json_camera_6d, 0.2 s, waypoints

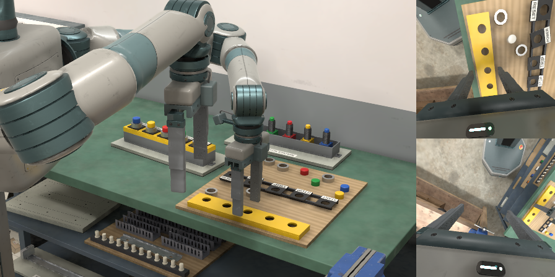R -32 51 1210, 0 92 38, 25 -37 89, 128. L 91 154 1648, 0 92 38, 54 -32 78, 72. Base. Camera 820, 0 -92 -38
{"right": {"position": [-0.032, 0.051, 1.210], "rotation": [-0.967, -0.095, 0.236, 0.254, -0.369, 0.894], "gripper": 0.128}, "left": {"position": [0.091, 0.154, 1.648], "rotation": [-0.843, -0.202, 0.499, 0.538, -0.324, 0.778], "gripper": 0.072}, "base": [0.000, 0.000, 0.000]}

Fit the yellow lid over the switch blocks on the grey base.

{"right": {"position": [-0.032, 0.052, 1.210], "rotation": [-0.967, -0.094, 0.236, 0.255, -0.369, 0.894], "gripper": 0.128}, "left": {"position": [0.091, 0.154, 1.649], "rotation": [-0.843, -0.204, 0.498, 0.538, -0.324, 0.778], "gripper": 0.072}, "base": [0.000, 0.000, -0.001]}
